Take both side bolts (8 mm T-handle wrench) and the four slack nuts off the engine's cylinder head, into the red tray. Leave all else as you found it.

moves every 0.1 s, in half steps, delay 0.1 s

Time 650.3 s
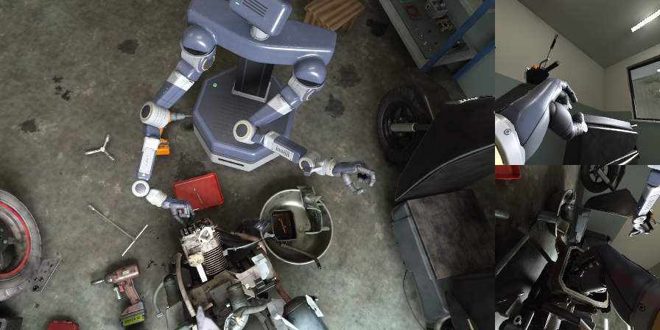C567 R475838318539542418589504545003t516538624i524557625m505554625r489543556l478542551e438794419 L628741329557496418460586468012t518472606i517434608m506457574r490460566l478461560e533797406

R500502500461458582500
R500502500461458582500
R500502500461458582500
R500502500461458582500
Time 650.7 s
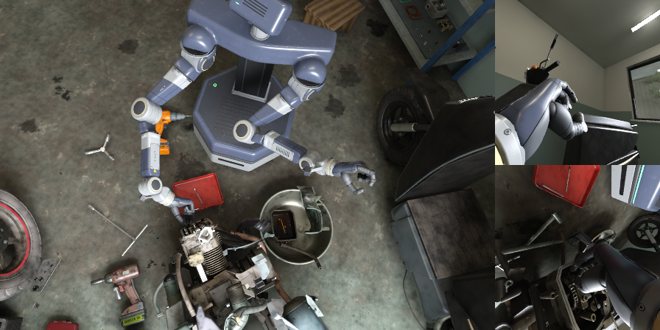C567 R476837318539542418549565558003t515538624i524556625m505554625r489543556l478542551e432785418 L628741329557496418460586468012t518472606i517434608m506457574r490460566l478461560e533797406

R498502500461458582500
R498502500461460580500
R498502500461460580500
R498500500463462576500t499513495i499496498m500496498
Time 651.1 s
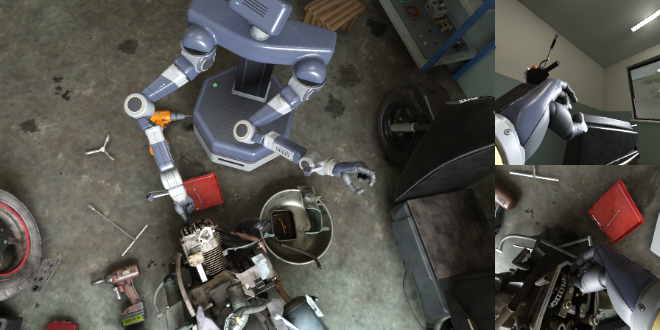C567 R476838318540543419482590538003t515537624i524556625m505554625r489543556l478542551e428774415 L628741329557496418460586468012t518472606i517434608m506457574r490460566l478461560e533797406

R500500500477476548500t500505499i500499500m500499500
Rt500499500i500501500m500501500
Rt500498500i500502500m500503500
Rt500498500i500504500m500504500
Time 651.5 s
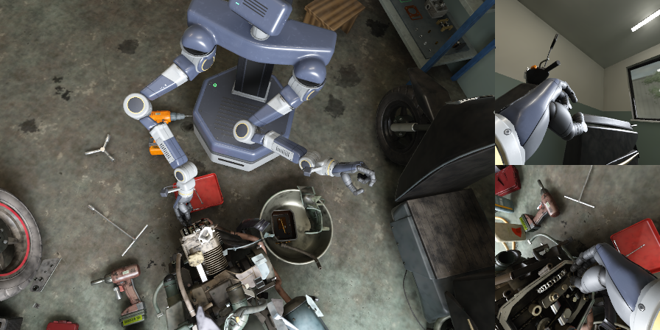C567 R476838319539543419444581516005t515535625i524556625m505554625r489543556l478542551e428769413 L628741329557496418460586468012t518472606i517434608m506457574r490460566l478461560e533797406

Rt500497499i500505500m500505500
R502498500i500503500
Ri500501500
Ri500501500m501502500r500500503l501498504
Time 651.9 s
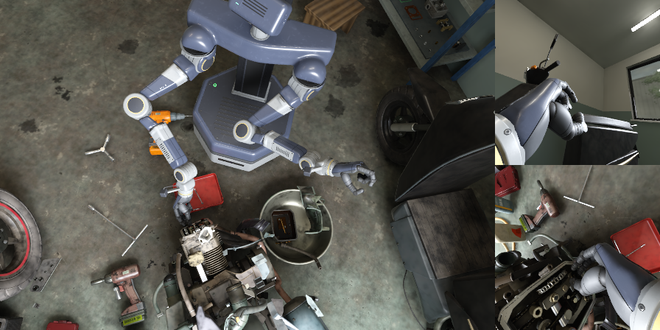C567 R475838318539543419444581516013t514532624i524561625m505559624r489543556l478542551e428769413 L628741329557496418460586468012t518472606i517434608m506457574r490460566l478461560e533797406

Rm501502501r500499504l500499503
Rt501500501r500498507l501498506
Rr500499504
Rr500501503l500500503
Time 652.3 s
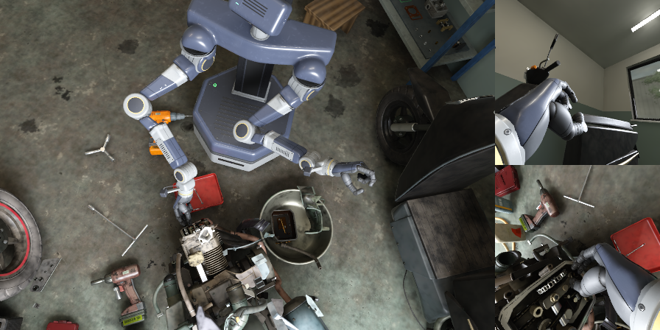C567 R476838318539543419445582516016t515531624i524562625m506562625r490541560l478540555e428769413 L628741329557496418460586468012t518472606i517434608m506457574r490460566l478461560e533797406

R500498502500502496500i500500501m500501500r500500502l500500502
R500498502510510479500r500500502
R500498502520522460500
R498498502531534437500r500499501l501500501
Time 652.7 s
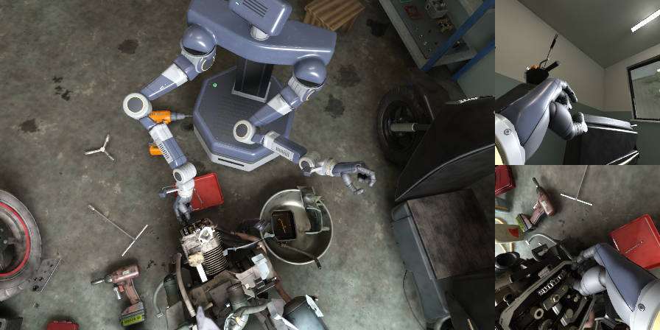C567 R476838318539543419451585521016t515531625i524562626m506562625r490541564l478539559e428769413 L628741329557496418460586468012t518472606i517434608m506457574r490460566l478461560e533797406

R498500502539542420500e502548520
R498498500540546412500r500499501
R500498500542546410500
R500498500542546410500
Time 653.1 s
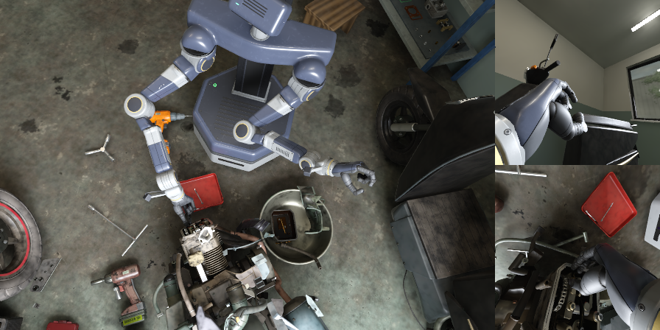C567 R475838319538543418511586551016t515531625i524562626m506563625r490540566l479539560e428778417 L628741329557497418460586468012t518472606i517434608m506457574r490460566l478461560e533797406

R502500500542546410500
R502500500542548410500
R502498500542548410500
R500500502540546412500
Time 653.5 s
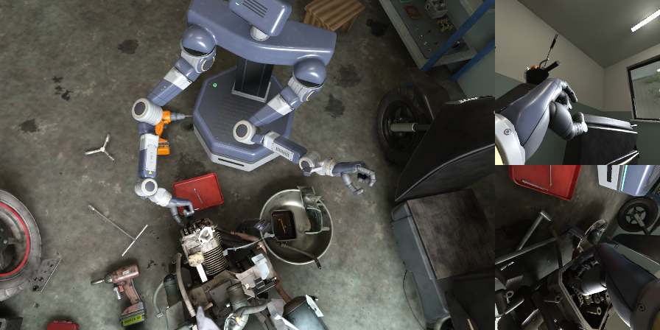C567 R475838318539543419576536555016t515532625i524562626m506563625r490540566l479539560e434789418 L628741329557496418460586468012t518472606i517434608m506457574r490460566l478461560e533797406

R502500502540546412500
R502500502542546412500
R502500502542546412500
R502500500542548412500
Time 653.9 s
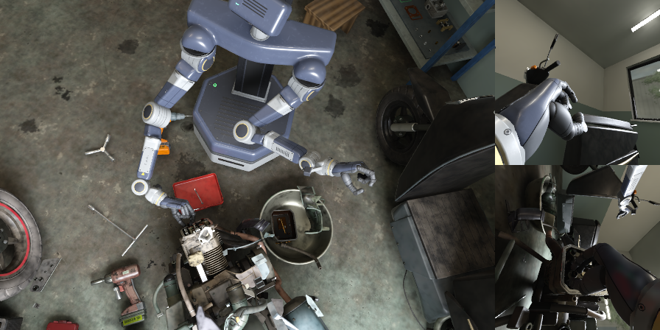C567 R475838319539543419590463524016t515532625i524562626m506563625r490540566l479539560e441800423 L628741329557496418460586468012t518472606i517434608m506457574r490460566l478461560e533797406

R502498500542548412500
R502498502540548412500
R500498502540548412500
R502498502542546412500
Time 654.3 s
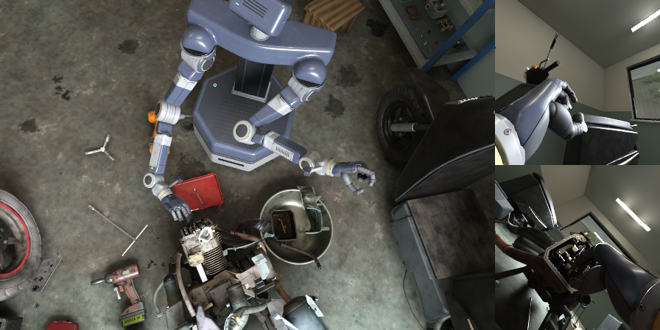C567 R475838319539543419546414476016t515532625i524562626m506563625r490540566l479539560e450813435 L628741329557496418460586468012t518472606i517434608m506457574r490460566l478461560e533797406

R502498502539546416500
R502498502534538429500
R504498502526528449500
R502498498513516471500
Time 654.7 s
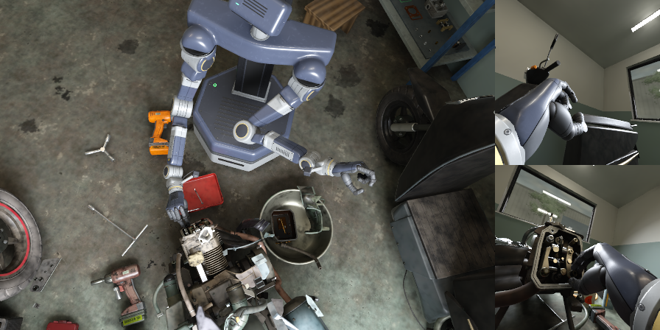C567 R475838319540543419478419446016t515532625i524562626m506563625r490540566l479539560e463822448 L628741329557496418460586468012t518472606i517434608m506457574r490460566l478461560e533797406

Rt500505500i500494500m500496500
Rt500506500m500495500
Rt500506500i500493500m500495500
Rt500501500i499499499m500495500
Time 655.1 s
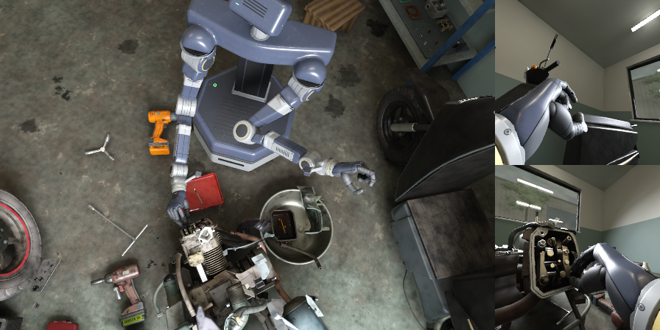C567 R475838319539543419464426443009t515535625i524559626m506559625r490540566l479539560e466823450 L628741329557496418460586468012t518472606i517434608m506457574r490460566l478461560e533797406

Rm500495500
Rm500495500
Rt500509497i499493498m500498498l500500499
Rt501515495i499490498m500496497r500500497l500500498
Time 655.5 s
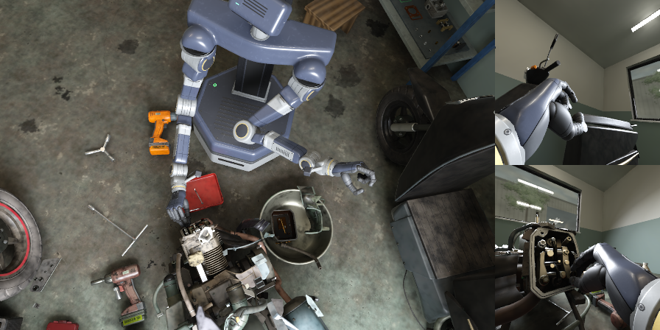C567 R475838319539543419464426444007t515535625i524558626m506555626r490540566l479539560e466823450 L628741329557496418460586468012t518472606i517434608m506457574r490460566l478461560e533797406

Rt501520493i498488497m500495496l501500497
Rt501514496i498491498m500496498r500500497
Rt501515495i498491497m500494497r500500497l501501497
Rt501516494i497490496
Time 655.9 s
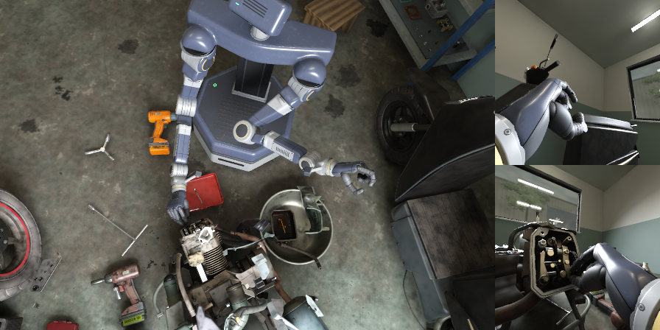C567 R475838319539543419464426444004t515537625i525556626m506555625r490540563l479539557e466823450 L628741329557496418460586468012t518472606i517434608m506457574r490460566l478461560e533797406

Rt501518493i497489495m500492496r500500497l500500498
Rr500501497l500500498
Rm500493496l500500498
R502498498497498506500r500501498l500501498
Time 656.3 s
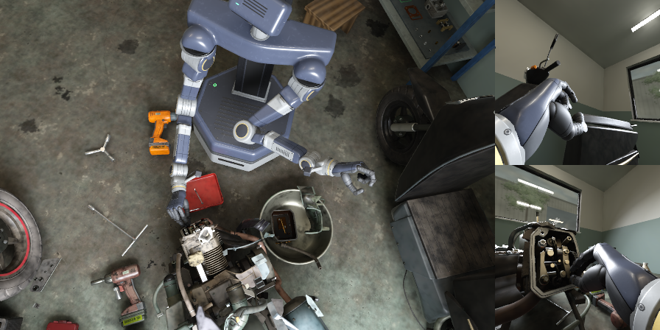C567 R475838319539543419464426444003t515537624i525556626m506555625r490540559l479540554e466823450 L628741329557496418460586468012t518472606i517434608m506457574r490460566l478461560e533797406

R502498498484482534500
R500498500468464567500
R500500500463456580500t502518494m499493497r500501499l500501499
R500500500461456582500
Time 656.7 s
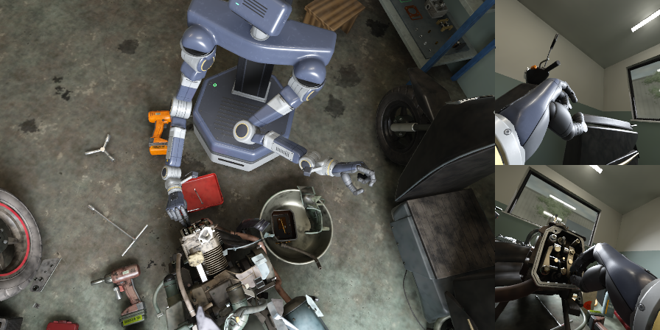C567 R475838319539543418500411454003t515537624i525556626m507556625r490541557l478541552e461821446 L628741329557496418460586468012t518472606i517434608m506457574r490460566l478461560e533797406

R500500500461456584500
R500500498461456584500t503517493r500501499
R500500498461456584500
R500500498463456584500
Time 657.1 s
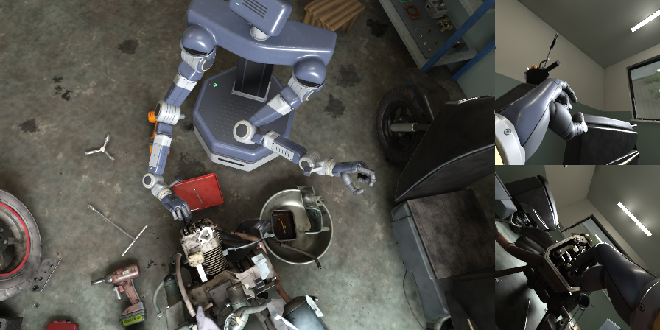C567 R475838319539542418564423490002t514539624i524556625m506556625r490542556l478541551e448811433 L628741329557496418460586468012t518472606i517434608m506457574r490460566l478461560e533797406

R502500498463456582500
R502500498463456582500
R500500498461456584500
R500500498461456584500
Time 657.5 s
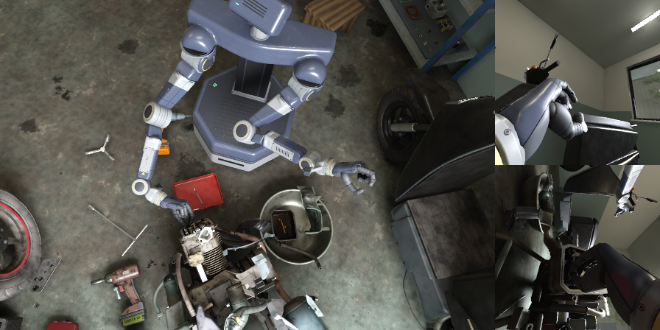C567 R475838318539543418592477532002t514539624i524555625m506556625r490542556l478541551e441799422 L628741329557496418460586468012t518472606i517434608m506457574r490460566l478461560e533797406

R500500500461456584500
R500500500461456584500
R500500500461458584500
R500500500461458584500t505516494
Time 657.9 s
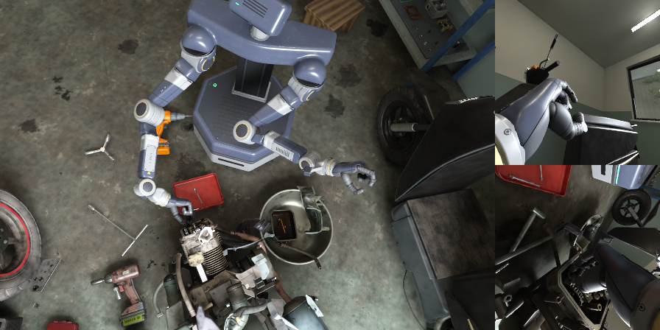C567 R475837318539542418569545557002t514538624i524555625m506556625r490542556l478541551e434790419 L628741329557496418460586468012t518472606i517434608m506457574r490460566l478461560e533797406

R500502500463458584500
R500502498463458582500
R500502500461458582500
R498500500461456582500
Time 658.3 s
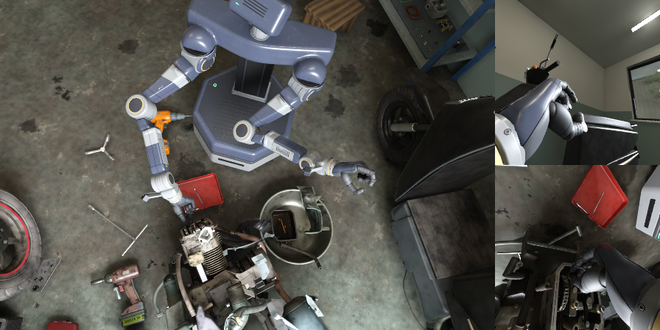C567 R476837319539543418509586549002t514538624i524555625m505555625r490542556l478541551e429779417 L628741329557496418460586468012t518472606i517434608m506457574r490460566l478461560e533797406

R498500500461456582500
R500500500463460576500
R500500498477476548500
hold
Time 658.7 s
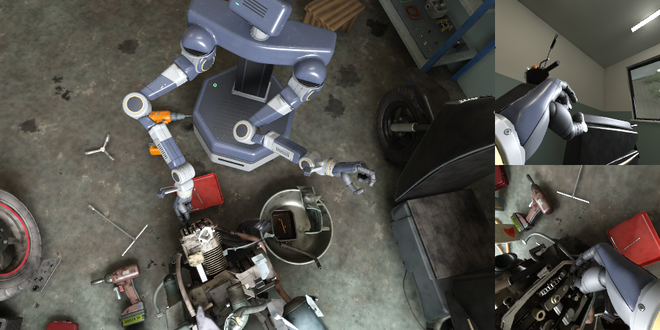C567 R476838319540543419447583518002t515538624i524555625m506555625r490542556l478541551e428769413 L628741329557496418460586468012t518472606i517434608m506457574r490460566l478461560e533797406

R500498498498500502500
hold
hold
R498498500500502500500
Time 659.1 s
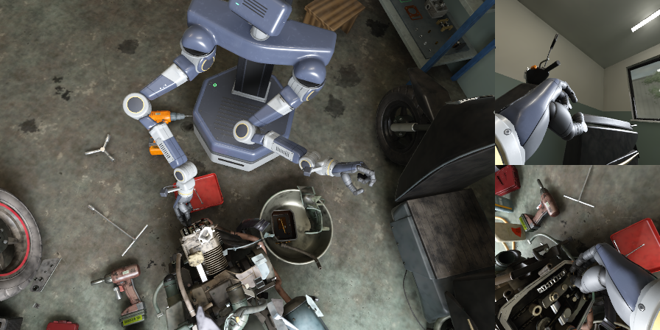C567 R476838319540543419444582516002t515538624i524555625m506555625r490542556l478541551e428768412 L628741329557496418460586468012t518472606i517434608m506457574r490460566l478461560e533797406

R498498502
R496498504
Rt505515496m500494497
R498498504t505513496i498492497m500495497
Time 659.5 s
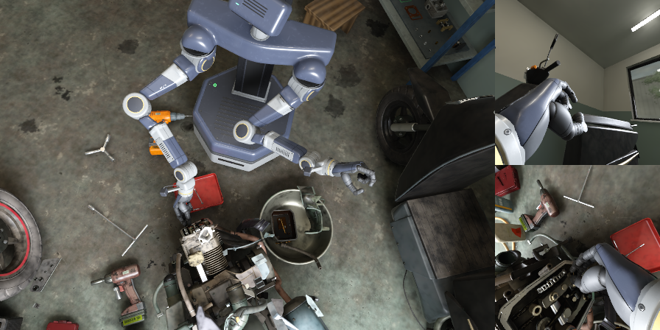C567 R476837319539543419444582516002t515538624i524555625m506555625r490542556l478541551e428768413 L628741329557496418460586468012t518472606i517434608m506457574r490460566l478461560e533797406

R498498502t505515495i497491497m500494497
Rt505517494i497490496m500493496
Rt503512496i497491497m500495497
hold
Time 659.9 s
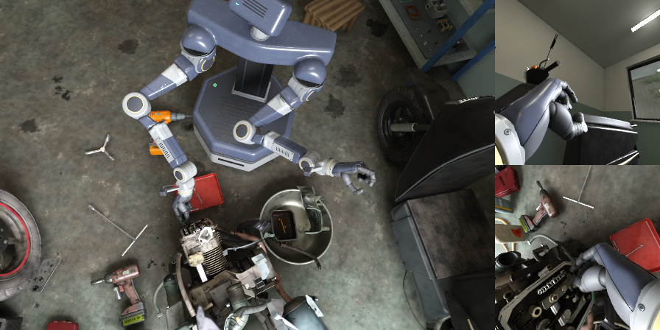C567 R475837319539543419444582516003t516538624i524556626m506555625r490542556l478541551e427768413 L628741329557496418460586468012t518472606i517434608m506457574r490460566l478461560e533797406

hold
R500498504t503511496
R497496506
R497494508
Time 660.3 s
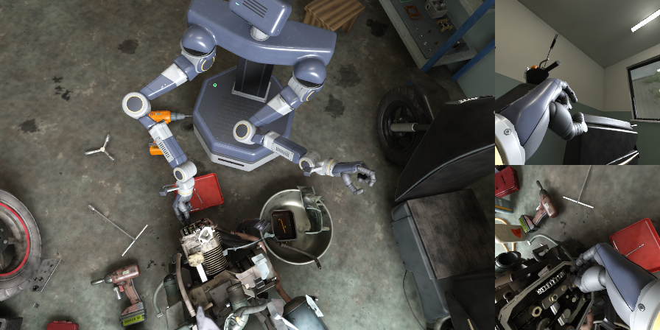C567 R475837320539543419445582516003t516538624i524556626m505555625r490542556l478541551e427768413 L628741329557496418460586468012t518472606i517434608m506457574r490460566l478461560e533797406

R497494510
R494492513
R492492515500502496500
R495494511508510481500
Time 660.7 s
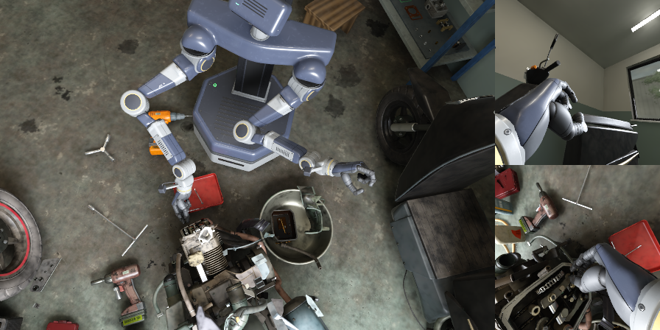C567 R474836322539543418445582516003t516538624i524556626m505555625r490542556l478541551e426768415 L628741329557496418460586468012t518472606i517434608m506457574r490460566l478461560e533797406

R497494508519520460500
R495494506531532439500
R495494508539540424500t502511497i498489496
R495494510539544416500t502512496
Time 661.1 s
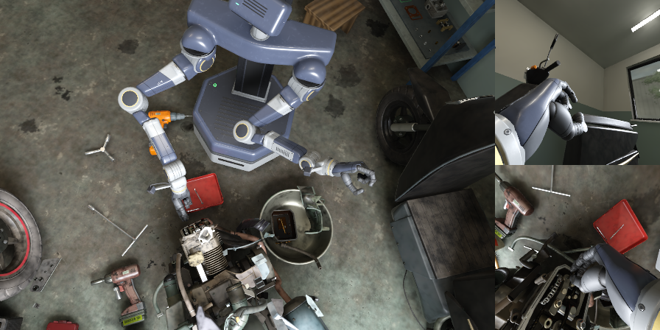C567 R473835323539543418481590539003t516538624i524556626m505555625r490542556l478541551e423769418 L628741329557496418460586468012t518472606i517434608m506457574r490460566l478461560e533797406

R497494512540544414500t502514495i497488495m500493496
R497494512540544414500t503516494i497488495
R497494510539544416500
R497494510539544416500
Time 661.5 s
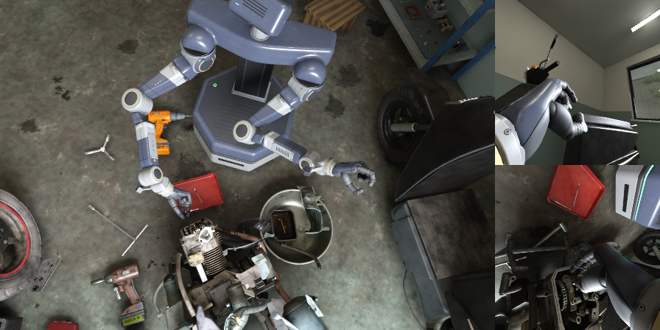C567 R471834326539543418551564558002t515538624i525554626m505556625r490542556l478541551e424780424 L628741329557496418460586468012t518472606i517434608m506457574r490460566l478461560e533797406

R497494510539544416500
R495494510539544416500
R497494512539544416500
R497496512539544416500
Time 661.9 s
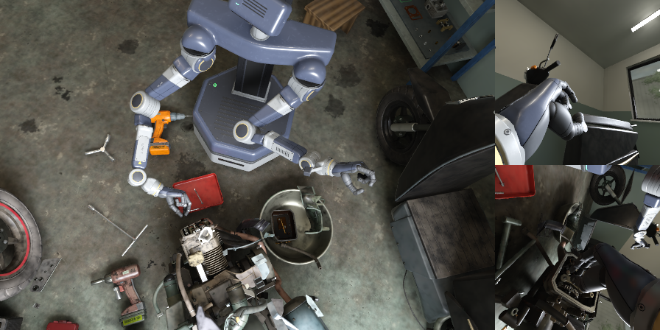C567 R470833328539543419590500543002t515538624i525554625m505556625r490542556l478541551e428792429 L628741329557496418460586468012t518472606i517434608m506457574r490460566l478461560e533797406

R497496512539544416500
R497494512539546416500t504514495
R497494512539546418500t504510497i497491496m501495497
R497494510539544418500
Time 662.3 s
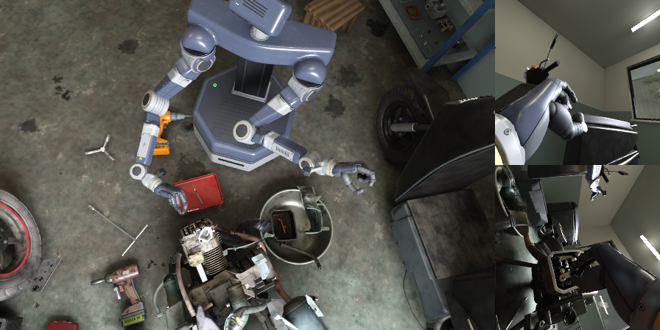C567 R469832330539544419576436502002t515538624i525554625m506556625r490542556l478541551e436806440 L628741329557496418460586468012t518472606i517434608m506457574r490460566l478461560e533797406

R497494510537542420500
R499494510532536431500t501513496i498494498r499501500
R499496508524528448500
R500496504511516473500m499494497
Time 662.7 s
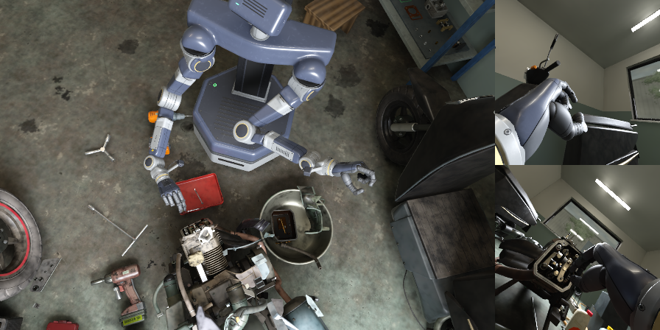C567 R469831332539543419526410465003t515538624i525555626m507557626r490543556l478541551e448817454 L628741329557496418460586468012t518472606i517434608m506457574r490460566l478461560e533797406

R502498502503504492500
hold
hold
R507510507506496503500
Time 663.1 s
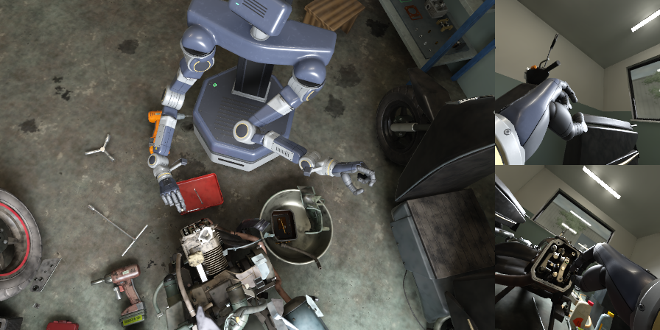C567 R469831332539543419518410461002t514539624i525555626m506557626r489543556l478541551e452819457 L628741329557496418460586468012t518472606i517434608m506457574r490460566l478461560e533797406

R517524512514492504500
R526538519521488506500
R534548522529484507500
R534556524533486510500
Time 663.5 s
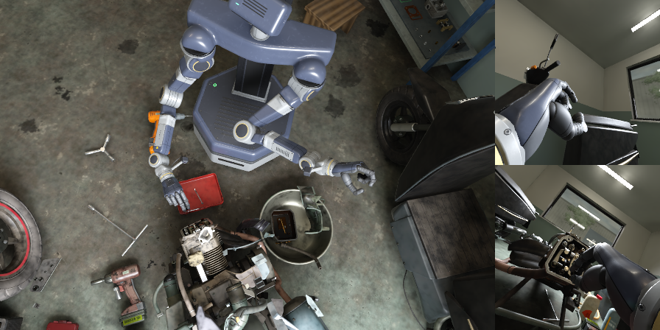C567 R473838336543554428524416451002t514539624i525555626m506557626r489543556l478541551e449818458 L628741329557496418460586468012t518472606i517434608m506457574r490460566l478461560e533797406

R531560528533488512500
R525562529533490512500
R519564530535492512500t502512496
R515566532535494514500t502514495i497492497m500492496
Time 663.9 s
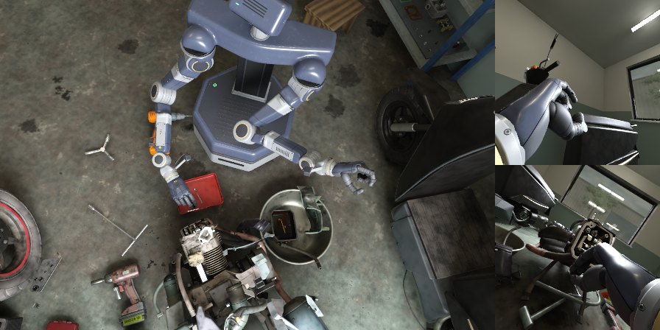C567 R479852342543573448535433434002t514539624i525555626m506557626r489543556l478541551e441813458 L628741329557496418460586468012t518472606i517434608m506457574r490460566l478461560e533797406

R508568533532496518500t503516494i497491497m500491496e462468484
R500568534532500520500t503514495m500492496
R494568538530502521500t503515494
R487570541528504523500t503516494i497490496m500491495
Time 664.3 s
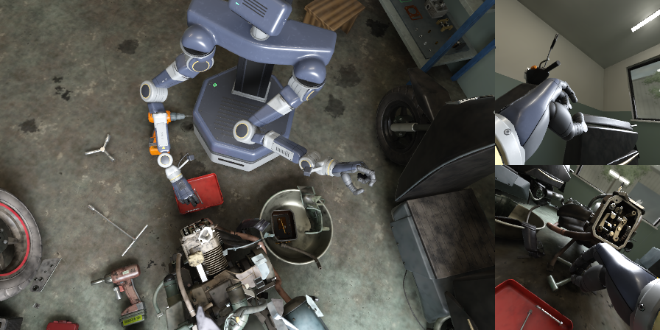C567 R480868351533589469543456421002t514539624i525556626m506557626r489543556l478541551e432806455 L628741329557496418460586468012t518472606i517434608m506457574r490460566l478461560e533797406

R481570544527506525500
R473566547523508525500
R466562553519508524500
R461558562514506522500t503513496i498492497m500492496
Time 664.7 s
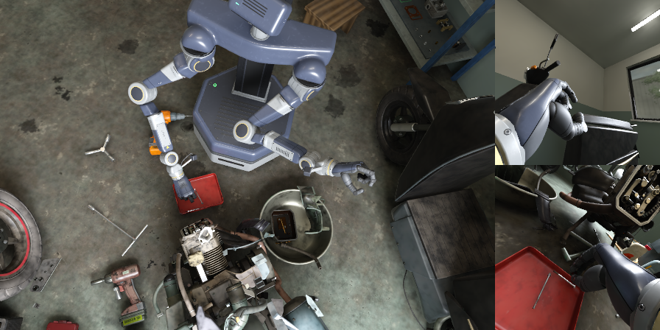C567 R474884361515598485545480413002t513540624i524555626m506557626r489543556l478541551e424795446 L628741329557496418460586468012t518472606i517434608m506457574r490460566l478461560e533797406

R461554564510504519500t504515495i498491497m500491496
R477560542t503513495i498492497
R493564513502500504500t503512496m499492496
R502556504t503511496
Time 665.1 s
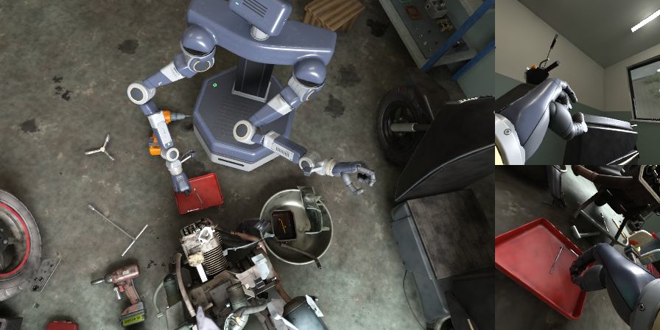C567 R468897372505599491544490411002t514540624i525555626m506557626r489543556l478541551e423794447 L628741329557496418460586468012t518472606i517434608m506457574r490460566l478461560e533797406

R500540502i497493497
R500526500
R500516500
hold
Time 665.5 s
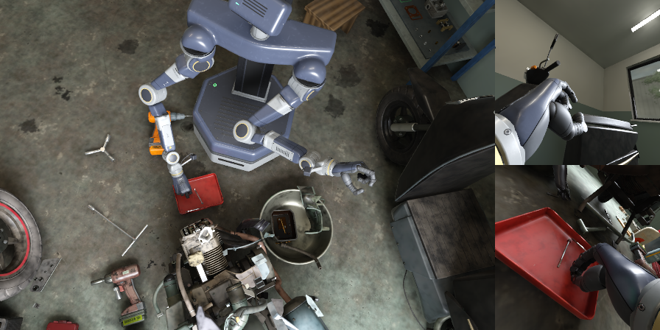C567 R468906372504599491544490411002t514539624i524556626m505557626r489543556l478541551e432805453 L628741329557496418460586468012t518472606i517434608m506457574r490460566l478461560e533797406

hold
Rt503512496i498490497m500492496
Rt502515495m500491496
Rt502515494i497489496
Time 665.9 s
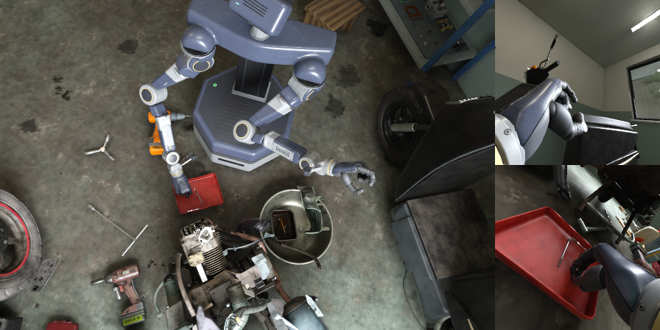C567 R467906372504600491544490411001t514540624i525556626m505557626r489543556l478541551e432806453 L628741329557496418460586468012t518472606i517434608m506457574r490460566l478461560e533797406

Rt502509496i497494497m500496497r500499502l500500501
Rt501497500i498502499m501503499r500499503l501497503
Rt501490501i499507499m501508499r500498508l501498505
Rt501488501i500506499m501508500
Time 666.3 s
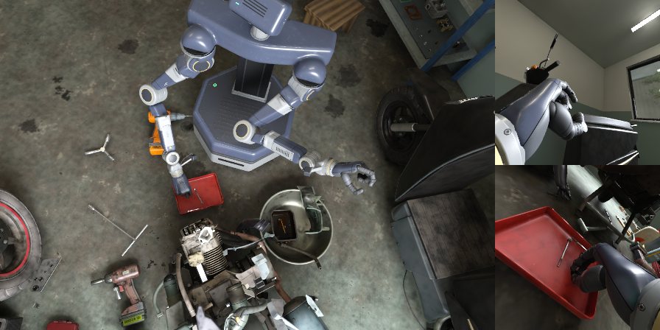C567 R467906372504600491544490411004t515540623i524559626m505559625r490542559l478540553e432806453 L628741329557496418460586468012t518472606i517434608m506457574r490460566l478461560e533797406

Rt501487502i499505500m501506500
Rt500487502i500502500m500502500r500500502l500500502
R502502502t500488502
R502500502t500488502m500499500r500499501l500500502
